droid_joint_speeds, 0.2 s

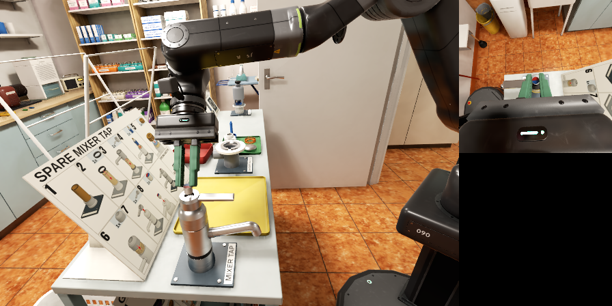R joints 39 52 41 38 85 93, 638 -365 1081, 43 44 -79, 71 -71 0, 14. Torso joints 478. Camera 793 -28 1308, -55 -71 -45, -77 64 -8

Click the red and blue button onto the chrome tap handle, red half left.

[0.02, -0.01, 0.07, 0.04, -0.07, -0.03, 1.00, 0.000]
